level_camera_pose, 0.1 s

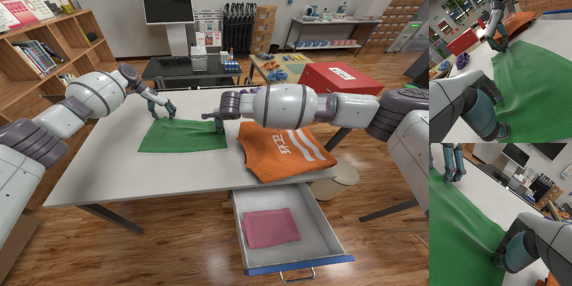R 24 520 550, 0 100 0, -13 0 99, 0, tips 19 44 154, 25 65 155, 6 64 154. L -286 511 642, 0 100 -1, -100 0 -7, 52, tips 22 -22 153, 30 -94 155, 6 -95 154. Base. Head -6 49. Camera 1349, 0 75 66, 100 0 0
R506630387500600500487500599000t500500500i500500500m500500500 L429628411500600499400500493052t500500500i500500500m500500500 B500500500 E500500

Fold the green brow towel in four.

Rt505530488i503479491m500493496 L428627411500600499400500493052
